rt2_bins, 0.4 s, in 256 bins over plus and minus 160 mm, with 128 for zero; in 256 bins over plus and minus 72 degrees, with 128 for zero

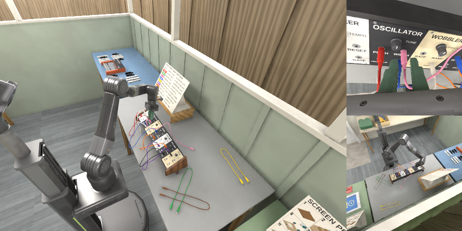R 499 306 123, -23 -20 -95, 32 -94 12, 18. Base. Camera 164 -660 1012, 37 66 -65, 88 -47 2

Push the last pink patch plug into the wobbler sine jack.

0 129 128 190 125 125 123 164 128 128 128
